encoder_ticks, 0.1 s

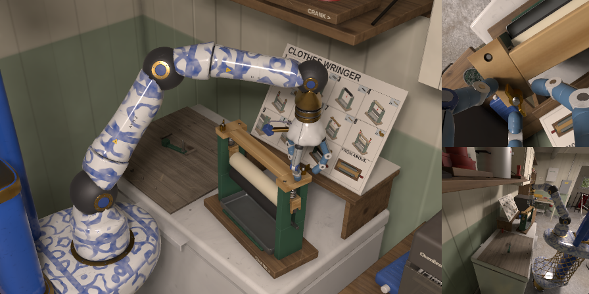R joints 7 32 -45 74 23 83 -69, 475 -289 298, 1 0 -100, 95 31 1, 44, tips 0 -31 147, 26 15 147, -26 15 147. Torso joints 575. Base. Camera -419 -987 1121, 55 62 -56, 74 -67 -1
2124,2410,1533,2894,2306,2987,1268,44,0,-31,147,26,15,147,-26,15,147,575,0,0,2048

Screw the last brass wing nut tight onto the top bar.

2125,2412,1533,2893,2306,2988,1270,40,0,-27,147,23,13,147,-23,13,147,575,0,0,2048
